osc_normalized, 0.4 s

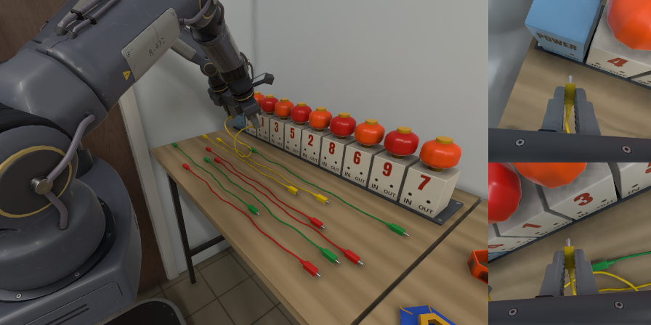R 637 152 97, 46 18 -87, -27 -90 -33, 11. L 639 310 95, 41 21 -89, 27 -96 -10, 11. Base. Camera 141 -516 379, 49 74 -46, 82 -57 -5

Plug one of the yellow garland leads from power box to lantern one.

[0.111, 0.307, -0.211, 0.039, -0.045, 0.321, 1.00, 0.111, 0.103, -0.213, 0.033, 0.046, -0.331, 1.00, 0.000, 0.000, 0.000]
